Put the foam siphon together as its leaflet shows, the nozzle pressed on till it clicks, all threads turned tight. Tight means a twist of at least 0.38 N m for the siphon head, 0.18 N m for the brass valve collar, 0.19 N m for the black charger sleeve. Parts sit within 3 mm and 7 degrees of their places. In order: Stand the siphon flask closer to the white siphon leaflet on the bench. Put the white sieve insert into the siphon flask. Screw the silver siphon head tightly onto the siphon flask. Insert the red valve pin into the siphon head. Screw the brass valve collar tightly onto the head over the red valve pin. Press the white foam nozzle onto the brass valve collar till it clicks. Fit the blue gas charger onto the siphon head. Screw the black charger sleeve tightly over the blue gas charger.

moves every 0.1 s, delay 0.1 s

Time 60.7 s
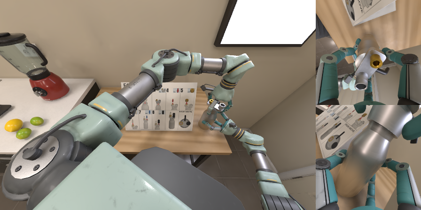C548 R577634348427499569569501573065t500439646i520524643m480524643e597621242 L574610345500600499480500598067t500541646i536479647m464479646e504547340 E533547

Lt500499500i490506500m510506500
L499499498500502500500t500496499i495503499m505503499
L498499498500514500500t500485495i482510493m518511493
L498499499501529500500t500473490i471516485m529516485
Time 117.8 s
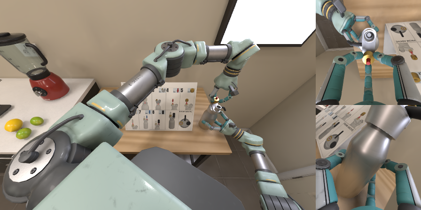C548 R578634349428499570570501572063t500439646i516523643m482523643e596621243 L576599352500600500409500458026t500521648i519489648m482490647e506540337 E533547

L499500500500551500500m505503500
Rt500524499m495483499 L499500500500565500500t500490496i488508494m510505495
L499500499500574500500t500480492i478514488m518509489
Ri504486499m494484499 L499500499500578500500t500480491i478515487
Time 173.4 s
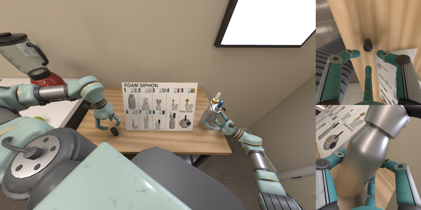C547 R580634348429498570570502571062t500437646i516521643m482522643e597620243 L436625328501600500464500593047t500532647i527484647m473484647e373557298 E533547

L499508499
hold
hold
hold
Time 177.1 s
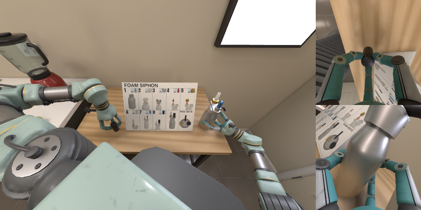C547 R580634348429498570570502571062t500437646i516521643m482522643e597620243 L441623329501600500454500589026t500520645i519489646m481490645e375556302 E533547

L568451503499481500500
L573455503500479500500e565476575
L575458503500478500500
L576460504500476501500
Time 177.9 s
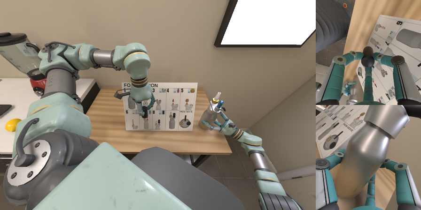C547 R580634348429498570570502571062t500437646i516521643m482522643e597620242 L486595332500600500419500558026t500520645i519489646m481490646e414542342 E533547

L573453502500473500500
L572451502500473500500
L572451503500473499500e573465503
L572452503500474499500e572468498
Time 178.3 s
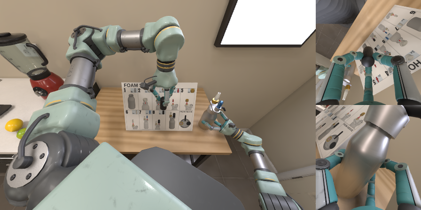C547 R579634348429497570570502571062t500437646i516521643m482522643e597620242 L509580333499600500405499532026t500520645i519489646m481490646e440533350 E533547

L573455503500475499500e572468492
L576460503500476499500
L578467504500476500500
L581475504501477500500
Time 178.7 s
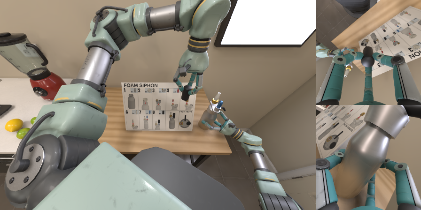C547 R579634348429497570570502571062t500437646i516521643m482522643e597621242 L536565335500600499400500501026t500520645i519489646m481490646e468521347 E533547

L582483504501478500500
L580493504501481499500
L574502504501483499500
L562513504501486499500
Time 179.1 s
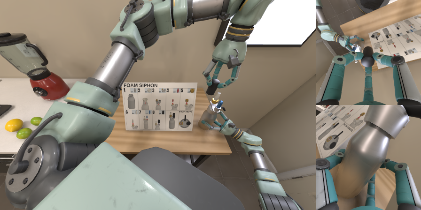C547 R579634348429497570570502571062t500437646i516521643m482522643e596621242 L562562336499600500402499479026t500520645i519489646m481490646e493517338 E533547

L549520503501489499500
L532524503500492499500i478513487m524511487
L518523502500495499500
L507516501500497499500
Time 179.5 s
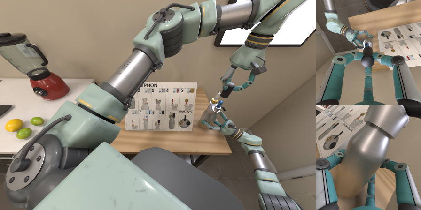C547 R579634348429497570570502571062t500437646i516521643m482522643e596621242 L574568337499600500405499469026t500520645i519489646m481489646e504521333 E533547

L502509500
hold
hold
hold
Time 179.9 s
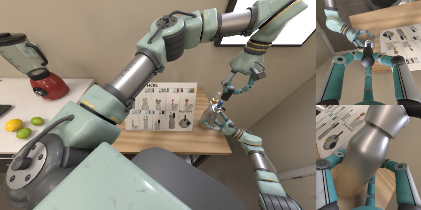C547 R579634348429497570570502571062t500437646i516521643m482522643e596621242 L576571337500600500405500467026t500520645i519489646m481489646e506524333 E533547

hold
hold
L498499500
L497499500
L496499500
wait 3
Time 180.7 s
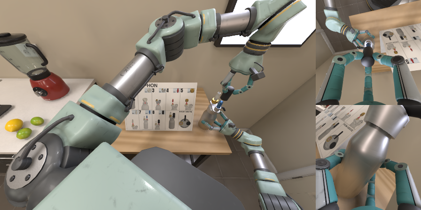C547 R579634348429497570570502571062t500437646i516521643m482522643e596621242 L575571337500600500405500467026t500520645i519489646m481489646e506524333 E533547

hold
L498500500i477512487m523513487
L498501500
L498503499
L498505499
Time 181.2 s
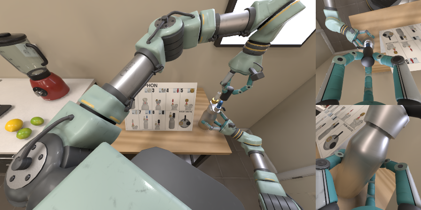C547 R579634348429497570570502571062t500437646i516521643m482522643e596621242 L575571337500600500405500467026t500520645i519489646m481489646e505524334 E533547

L499506499
L499506500
L499506500
L499506500
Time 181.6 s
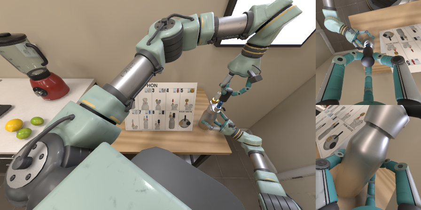C547 R579634348429497570570502571062t500437646i516521643m482522643e596621242 L575574337500600500405500467026t500520645i519489646m481490646e505526334 E533547

L498507500
L498507499
L498507499
L499506499
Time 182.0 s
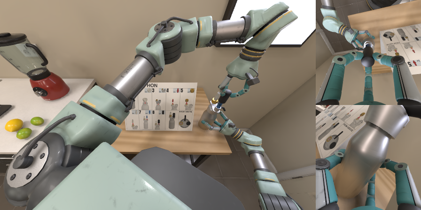C547 R579634348429497570570502571062t500437646i516521643m482522643e596621242 L575576337500600500405500467026t500520645i519489646m481490646e505527335 E533547

L499506500
L499506500
L499507500
L499507500
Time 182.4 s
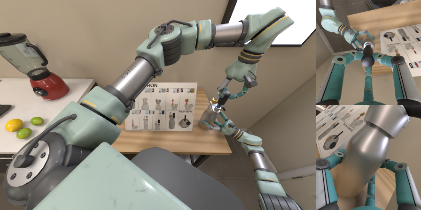C547 R579634348429497570570502571062t500437646i516521643m482522643e596621242 L575579337500600500405500467026t500520645i519489646m481490646e505529336 E533547

L499507499
L498506499
L498506499
L498506500
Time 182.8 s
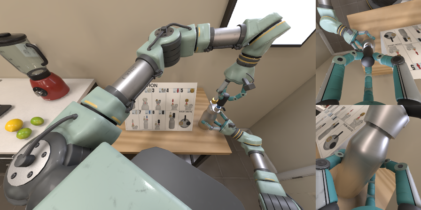C547 R579634348429497570570502571062t500437646i516521643m482522643e596621242 L575581337500600500405500467026t500520645i519489646m481490646e505530336 E533547

L499507500t500484493m524511486
L499507500
L499507500
L499506500
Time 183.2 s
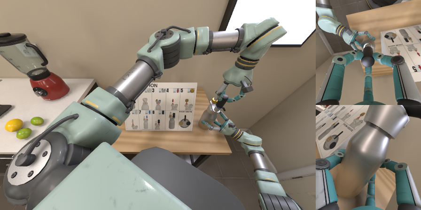C547 R579634348429497570570502571062t500437646i516521643m482522643e596621242 L575583337500600500405500467026t500520646i519489646m481489645e505532337 E533547

L498506500
L498506500
L498507500
L499507499
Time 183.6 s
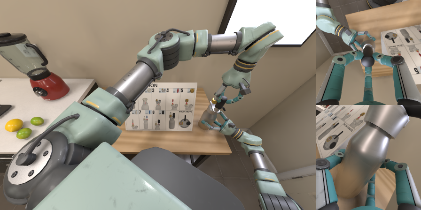C547 R579634348429497570570502571062t500437646i516521643m482522643e596621242 L575586337500600500405500467026t500520646i519489646m481489645e504534337 E533547

L499507499
L499506499
L499504500
hold
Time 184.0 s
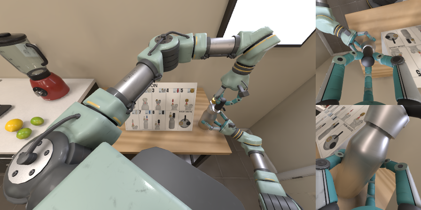C547 R579634348429497570570502571062t500437646i516521643m482522643e596621242 L575588337500600500405500467026t500520646i519489646m481489645e504535338 E533547

hold
L498501500500515500500
L498502500500531500500
L498502500500551500500
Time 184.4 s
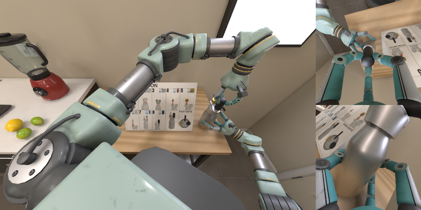C547 R579634348429497570570502571062t500437646i516521643m482522643e596621242 L575588337500600500402500479026t500520646i519489646m481489645e504535338 E533547

L498502501500565500500
L499502501500574500500
L499502501500578500500
L499502501501579500500
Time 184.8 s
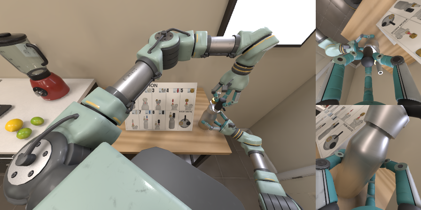C547 R579634348429497570570502571062t500437646i516521643m482522643e596621242 L575588337500600500413500550026t500520646i519489645m481489645e504532337 E533547

L499502501501580500500
L499502501501580500500
L499502501500580501500
L499502501500580501500
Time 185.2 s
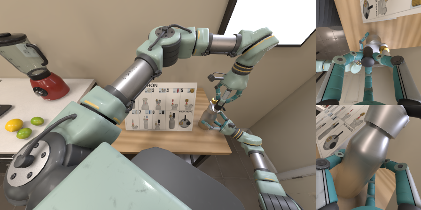C547 R579634348429497570570502571062t500437646i516521643m482522643e596621242 L575588337500600500482500598026t500520646i519489645m481489645e504529336 E533547

L500502501500580501500
Ri497487497m495481499 L500502500500580500500
L499502500500580500500
L499502500500580500500
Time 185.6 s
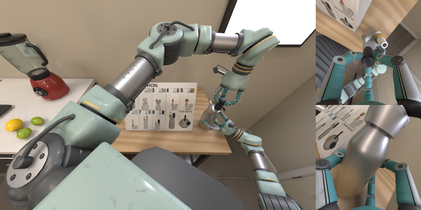C547 R579634348429497570570502571062t500437646i516521643m482522643e596621242 L576588337500600500563500577026t500520646i519489645m481489645e505527335 E533547

L499502500500580500500
L499502500500580500500
L499502500500580500500
Rt501527499i498487497m494482499 L499502499500580500500
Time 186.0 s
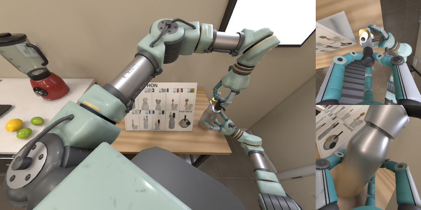C547 R579634348429497570570502571062t500437646i516521643m482522643e596621242 L576588337500600500599500513026t500520646i519489645m481489645e505526335 E533547

L499502499501580500500
L498502499500580500500
L498502500500580500500
L498502500500580500500
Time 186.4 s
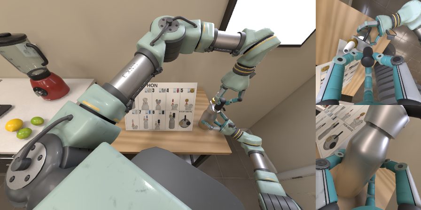C547 R579634348429497570570502571062t500437646i516521643m482522643e596621242 L576588337500600500574500433026t500520646i519489645m481489645e505525334 E533547

L498502500500580500500
L498502500500580500500
L498502500500578500500
L498502500500570500500
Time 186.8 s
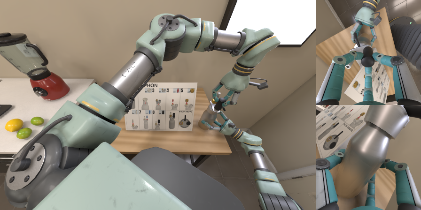C547 R579634348429497570570502571062t500437646i516521643m482522643e596621242 L575588337500600500486500401026t500520646i519489645m481489645e505523334 E533547

L498502500500559500500
L498502500500540500500
hold
hold
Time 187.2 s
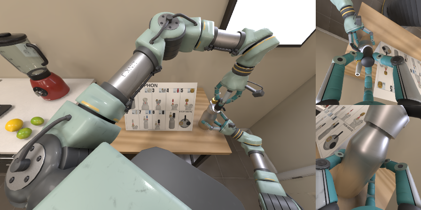C547 R579634348429497570570502571062t500437646i516521643m482522643e596621242 L575589337500600500441500419026t500520646i519489645m481489645e505523334 E533547

hold
hold
L499502500500501500500
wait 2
Lt500488495i482510491m519508491
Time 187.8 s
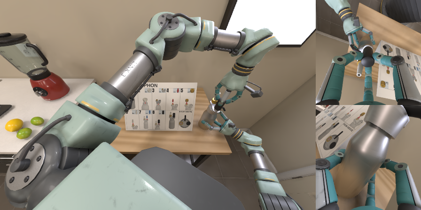C547 R579634348429497570570502571062t500437646i516521643m482522643e596621242 L575589337500600500437500423026t500520646i519489645m481489645e505523334 E533547

L499501500500498500500t500496499i494504498m507503498
L499499500500485500500t500501500i501500500m499500500
L499497500500469500500t500502500i502499500m498499500
L499495500500450500500t500503500i502498500m497499500e502503500
L499493500500436500500m498499500e502503500
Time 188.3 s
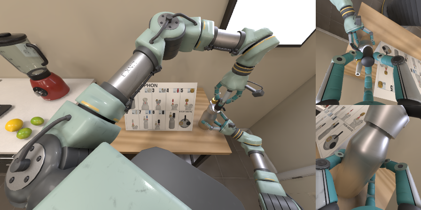C547 R579634348429497570570502571062t500437646i516521643m482522643e596621242 L575588337500600500447500415030t500522646i521489646m480488646e505523334 E533547

L499493500500427500500e502504500
L499494500500423500500t500502500
L499496500500421500500t500502500
L499498500500421500500t500502500i501500500
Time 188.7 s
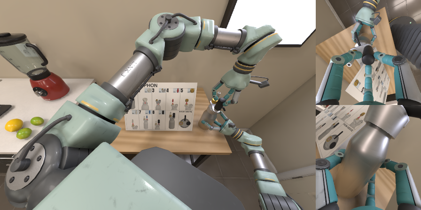C547 R579634348429497570570502571062t500437646i516521643m482522643e596621242 L575586337500600500528500404034t500525646i522487646m478487646e505523334 E533547

L499499500500421500500t500502500m499499500
L499499500500421500500m499499501
L499499500500421499500
L499499500500421499500i501499500
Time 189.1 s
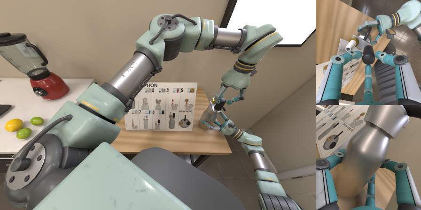C547 R579634348429497570570502571062t500437646i516521643m482522643e596621242 L575586337500600500591500459037t500527647i523487646m477487646e505524334 E533547

L498499500500421500500m499500500
L498499500500421500500
L499499499500421500500
L499499499500420500500
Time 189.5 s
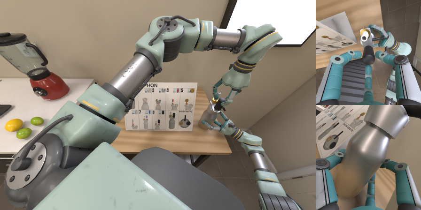C547 R579634348429497570570502571062t500437646i516521643m482522643e596621242 L575586337500600500594500533038t500527647i524486646m476487647e505525334 E533547

Rm495482498 L499499499500420500500
L499499500500421500500e502509502
L499500500500421500500
L498500500500421500500
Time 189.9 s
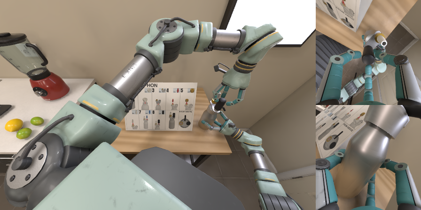C547 R579634348429497570570502571062t500437646i516521643m482522643e596621242 L575586337500600500536500593039t500527647i524486646m476487647e505526335 E533547

L498499500500421500500
L499499499500421500500
L499501499500421500500
L499503499500422500500
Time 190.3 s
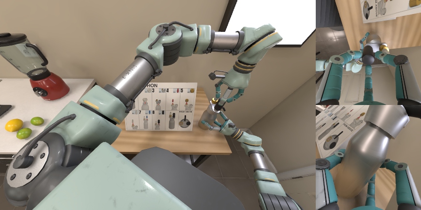C547 R579634348429497570570502571062t500437646i516521643m482522643e596621242 L575586337500600500452500588039t500527647i524486646m476487647e505529336 E533547

L499505500500430500500
L499505500500441500500
L499503500500461499500
L498501500500478500500
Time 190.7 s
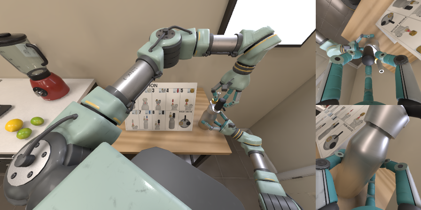C547 R579634348429497570570502571062t500437646i516521643m482522643e596621242 L575588337500600500404500528039t500527647i524486646m476487647e505532336 E533547

L498500500
hold
hold
L499499499
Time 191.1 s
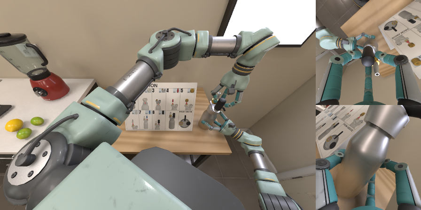C547 R579634348429497570570502571062t500437646i516521643m482522643e596621242 L575588337500600500400500509039t500527647i524486646m476487647e505532337 E533547

Lt500496500i497502500m504502500
L499499499t500495500i492505500
L499500500500503499500m504502500
L499500500500515499500t500495500i496502500m505502500
L499500500500531500500t500500499i501499500m505502500
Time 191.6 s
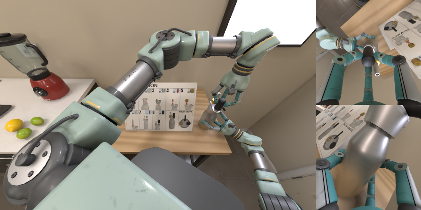C547 R579634348429497570570502571062t500437646i516521643m482522643e596621242 L575588337500600500400500510030t500523647i520488647m479488647e505532337 E533547

L499501500501550500500t500498499i498502499m502501499
L499501500501565500500t500492496i488508494m510505495
L499501499501574500500t500486494i481513490m516508491e503497498
L499500499500578500500t500486494i481513490m517508491
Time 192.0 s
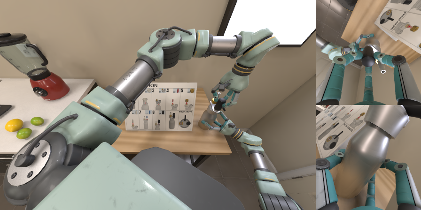C547 R579634348429497570570502571062t500437646i516521643m482522643e596621242 L576589337500600500414500552029t500523646i519488647m481490646e505531336 E533547

L499500499500579500500m516507492
L499499499501580500500i483513491
L499499499501580500500
L499500499501580500500
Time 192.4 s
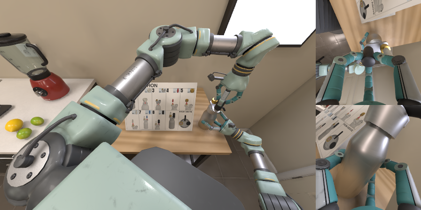C547 R579634348429497570570502571062t500437646i516521643m482522643e596621242 L576589337500600500483500599027t500522646i518488646m482490646e505529336 E533547

L499500499500580500500t500485494i481515489m518508491
L499500499500580500500i482514490m517507492
L499499499501580500500t500486494
L499500499501580500500i483514490m516506492
